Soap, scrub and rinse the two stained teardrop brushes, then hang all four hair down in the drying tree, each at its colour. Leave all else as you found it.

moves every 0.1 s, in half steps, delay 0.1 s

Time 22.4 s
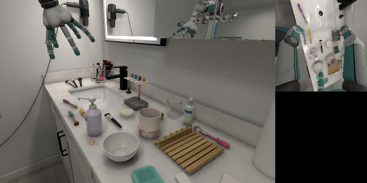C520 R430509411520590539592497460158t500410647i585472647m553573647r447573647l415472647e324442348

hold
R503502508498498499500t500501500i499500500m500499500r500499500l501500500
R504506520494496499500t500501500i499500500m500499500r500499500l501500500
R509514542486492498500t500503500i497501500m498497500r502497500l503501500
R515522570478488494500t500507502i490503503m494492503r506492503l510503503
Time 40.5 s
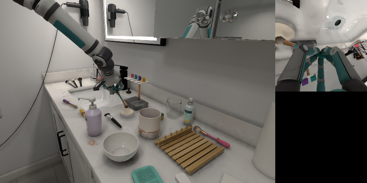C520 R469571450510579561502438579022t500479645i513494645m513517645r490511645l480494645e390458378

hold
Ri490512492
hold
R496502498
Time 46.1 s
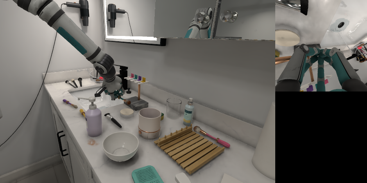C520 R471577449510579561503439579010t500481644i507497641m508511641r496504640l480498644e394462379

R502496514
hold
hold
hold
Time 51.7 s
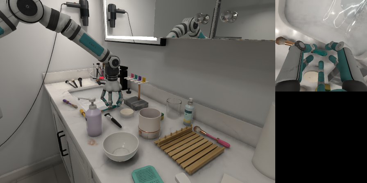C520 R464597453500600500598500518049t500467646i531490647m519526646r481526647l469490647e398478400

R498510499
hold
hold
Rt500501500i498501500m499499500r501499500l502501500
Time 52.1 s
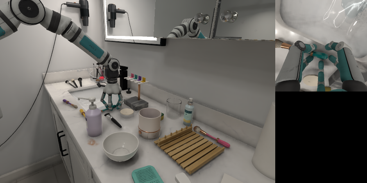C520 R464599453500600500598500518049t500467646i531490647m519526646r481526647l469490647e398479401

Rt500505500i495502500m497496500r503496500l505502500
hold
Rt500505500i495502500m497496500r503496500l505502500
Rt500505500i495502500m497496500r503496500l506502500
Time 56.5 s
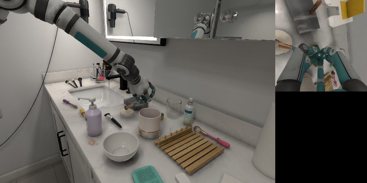C520 R513575431542577549584488446023t500478645i513494646m512517644r489512646l480497645e405471375

hold
hold
R497506501
R496514503
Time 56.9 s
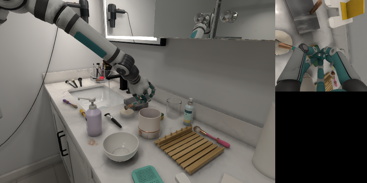C520 R513575431542577549584488446023t500478645i513494646m512517644r489512646l480497645e405471375

R496516503
R498514499
R504512491
R511508486t499508496i488514490m493492495r518493490l514490494
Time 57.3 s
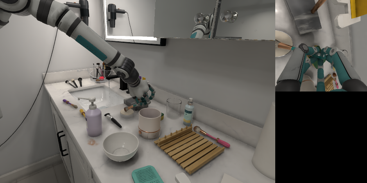C520 R513579432542577549584488446024t500478645i513494646m511518644r489512646l480497645e407473376

R512502497t499509495i487514489m492490494r520491489l516490493
R506498514t499511494i485515488m491488492r521489487l518489492
R493498523t499511494i484515487m490487491r522488486l519489491
R483498521t499508496i488515490m491490493r519491489l516489494
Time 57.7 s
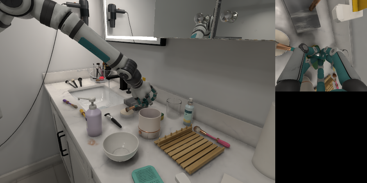C520 R515580433542577549584488447023t500479644i513495646m511518644r489512646l480498644e408475377

R476496508t499506497i491513492m493492495r516494492l513490495
R473498496t499506497
R478498485t499507497i488513491m493491494r518492490l514490495
R487498476t499509496i487514490m492489493r520490488l516489494
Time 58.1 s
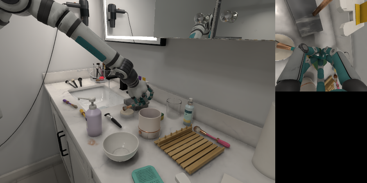C520 R510580433542577549584488446024t500479645i513495646m511518644r489512646l480497644e405472377

R501498474t499510495i485515488m491488492r521489487l518489492
R513498477t499511494i484515487m491487491r521489486l520490491
R520498490t499511494r521490487
R521498501t499511494m491487491l519489491
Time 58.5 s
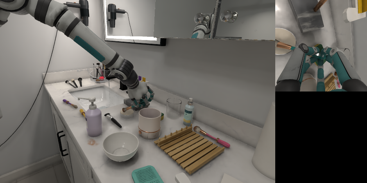C520 R513580429542577549584488446023t500479645i513495646m511518644r489512646l480497645e407473375

R518498513t499511495i485516488
R509496522t499511495
R495496524t499511495i486516488r521490487
R481496520t499506497i491512493m494492495r517493491l513490495
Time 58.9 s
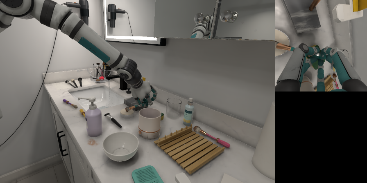C520 R515580433542577548584488447023t500479645i513495646m511518644r489512646l480497644e408475377

R476496508t499506497
R473498496t499506497i490513492r517492490
R478498485t499507496i489514491m493491494r518492489l514490495
R487498476t499509496i487514490m492489493r520490488l516490494
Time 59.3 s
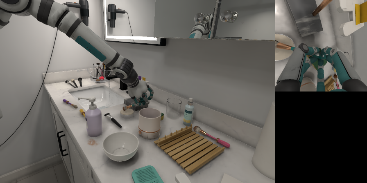C520 R510579433542577549584488446024t500478645i513495646m511518644r489512646l480497644e405472377

R501498474t499511495i485515488m492487492r521489486l518490492
R513498477t499511494m491486491r522488486l520490491
R520498490t499511494r521489486
R523498502t498511494i485516487r521489487l520489491
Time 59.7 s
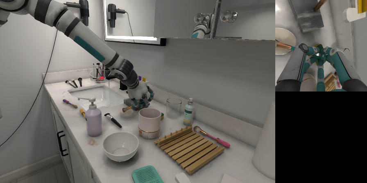C520 R513580429542577549584488446023t500479645i513495646m511518644r489512646l480497645e406473375

R518498513t498511495
R507496521t498511495i486516488
R493496523t498508496i488515491m493489493r520492489l516490494
R483498521t499506497i491512493m494492495r516493491l513491495
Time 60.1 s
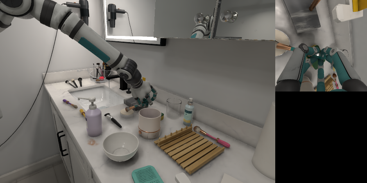C520 R515580433542577549584488447023t500479645i513495646m511518644r490513646l480497645e408475377

R476498508t499506497r517492490
R473498496t499507497i489513491
R478496485t499508497i489514491m494491494r516490490l514490495
R489498477t499509495i487515489m493489492r517488488l516490493
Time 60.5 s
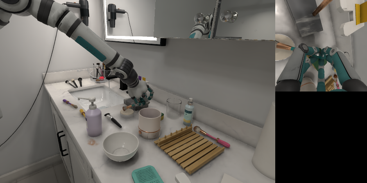C520 R510579433542577549584488446024t500478645i513495646m511518644r491514646l480497645e405472377

R501500474t498511494i485515488m492487491r518486486l519490492
R513498477t498512494m492486491l520490491
R519498489t498511494i485516487
R521498501t498511494r518487487
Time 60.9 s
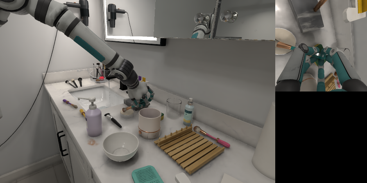C520 R513580429542577549584488446023t500478645i513495646m511517644r490513646l480497645e406473375

R518498513t498511494i486516488
R509496522t498511495l520489491
R495496524t498511494i486517488
R483496521t499506497i491512493m495492495r515491491l513491495
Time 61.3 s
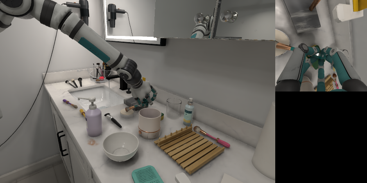C520 R515580433542577549584488447023t500479645i513495646m511517644r491513646l480497645e408475377

R476496508t499507497
R473498496t499507497i490513492r515490490
R478498485t499508496i489514491m494490494r515489489l515491494
R487498476t499509496i487514490m493489493r517487488l517490493
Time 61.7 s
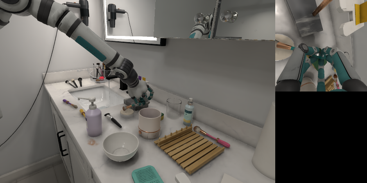C520 R510579433542577549583488446024t500478645i513495646m511518644r490513646l480497645e405472377

R501500474t498511494i485515488m492487491r518486486l519490491
R511498477t498512494m492486491r518485485
R509498486t498512494i485516488r518485486l520490491
Rt498511494r517487487
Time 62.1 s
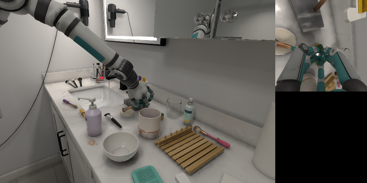C520 R512580429542577549584488446023t500478645i513495646m511517644r490513646l480497645e406472375

Rt498511494
Rt498511494
R498496499t498511495i486517488r517486487
R498486499t498511495
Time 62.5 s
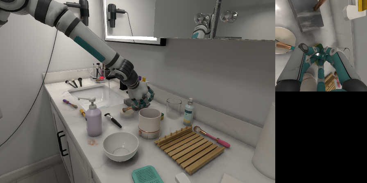C520 R512580429542577549584488446023t500478645i513495646m511517644r490513646l480497645e406472375

R497472496t498511494
R491452478499496497500t498510495i487516490m493488493r517487488l518490492
R482432454496492494500t499507497i491512493m496492496r514491491l514491495
R478424427494484490500t499507497r514490491
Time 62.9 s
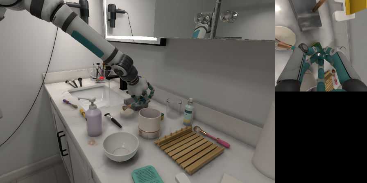C520 R510571424542576549585486449023t500478645i514496646m511517644r491513646l480496645e401466371

R475428408489476486500t499508496i488512491m495492495r515490490l515491494
R488442392480462477500t499510495i485512489m493491494r515488489l517491492
R503458384472446471500t499512493i483512487m492489492r516487487l519492490
R516478379468438469500t499513493i482512486r517486487l520492490
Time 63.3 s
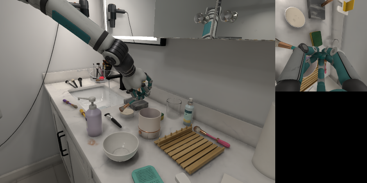C520 R508558403541576550591466477023t500477645i514496646m511516643r491512646l480496645e395459361

R524492376467434466500t499513493
R524506376468442469500t499512494i483512488l520491490
R520516376473454474500t499513494
R513528382479468479500t498513493
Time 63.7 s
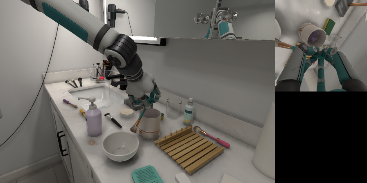C520 R513559376537579549581446524022t500477645i514496646m511516643r491512646l480496645e400463351

R509540384485482486500t498513493i482512487m492490493l520490490
R508546397487492489500t498513493
R506550414491496491500t498513493
R504542446494498495500t498512494i484511488m493491494r515488489l519491491
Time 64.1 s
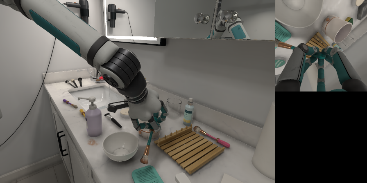C520 R515569354540579546573442537022t500477645i514496646m511516643r491512646l480496645e404468342

R501534476t499508496i488510491m496495497r513492492l514492494
R497520496t499509496
Rt499509496
Rt499509496
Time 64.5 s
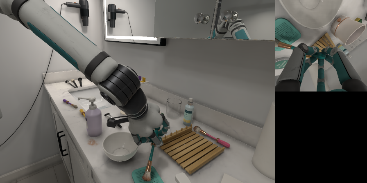C520 R516574351540580545572442538023t500477645i515496646m511516643r491512646l480496645e406470341

Rt499509495
Rt499509495i487509491
Rt499509495
R499498502t499509496
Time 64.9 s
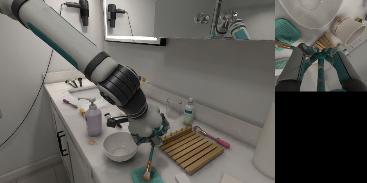C520 R516574351540580545573442538023t500477645i514496646m511516643r491512646l480496645e406470341

Rt499509496
Rt499509496
Rt499509495
Rt499509495m496495497r512492492
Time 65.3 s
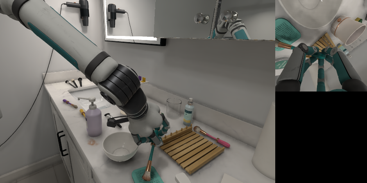C520 R516574351540580545573442538023t500477645i514496646m511516643r491512646l480496645e406470341

Rt499509495
R500502504t499509496
R502510510t499509496
R503516512t499509496
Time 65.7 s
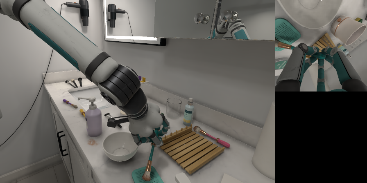C520 R516575352540580545573442538023t500477645i514496646m511516643r491512646l480496645e406471341

R500518509t499509495i487508491
R496514498t499509495
R490510480t499509495
R493506468t499509496
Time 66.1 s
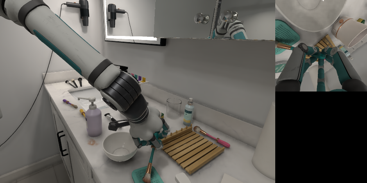C520 R516579351540580545573442538023t500477645i514496646m512516644r491513646l480496645e407472341

R512502470
R527500486
R524500514t499510496i485508491m495494496r513491492l515492494
R510500538t499509496i486508491r512491492l514492494
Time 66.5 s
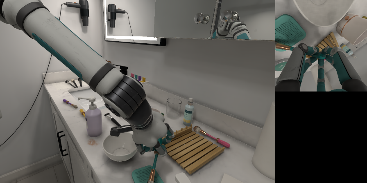C520 R520579348540580545573443538023t500477645i515496646m512517644r491513646l480496645e410476339

R492496554t499509496
R475496552t499509496i485509490l515491494
R463498540t499511495i483510489m493492495r513489491l517491493
R464498516t499512494i481510487m492491494r514487489l519491492
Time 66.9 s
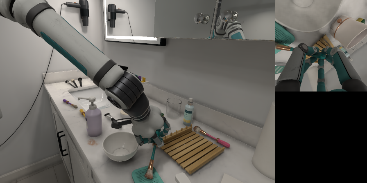C520 R516579358540580544572442538023t500478645i515495646m512516644r491513646l480496645e407471344

R473500487t499513493i480510486m491490493r515486488l520491490
R490500462t499513493
R507500448t499513493
R521498448t499512494i482510487m492492494r513488490l518490492
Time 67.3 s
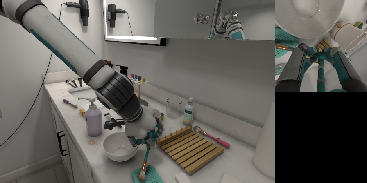C520 R514579352540580545573442538022t500478645i514495646m512516644r491512646l480496644e406471341

R531498464t499509496i486509491m495495497r511492493l513492495
R531498486t499509496
R524498514t499509496i485509490m495494496r512491492l515492494
R509498537t499509496i486508491m495495496l514492495
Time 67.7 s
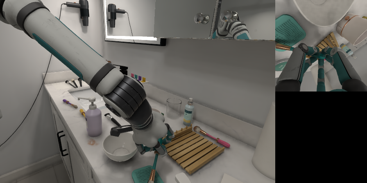C520 R520579348540580545573443538023t500478645i514496646m511517644r491513646l480496645e410476339

R490498553t499509496
R474498554t499510496i485509490m495494496l515491494
R465498541t499511494i483509488m493492494r513489490l517491492
R465498517t499512494i481510487m492491494r514487489l519491491
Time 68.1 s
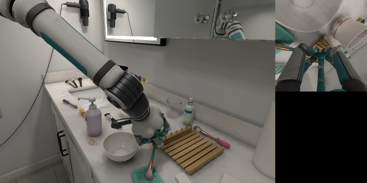C520 R516579358540580544572442538023t500478645i514495646m512516644r491513646l480496645e407471344

R474500485t499513493i480510486m491490493r514486488l520491490
R490498462t499513493l520491491
R507500448t499513493
R521500448t499512494i482510487m493492494r514488489l518490492
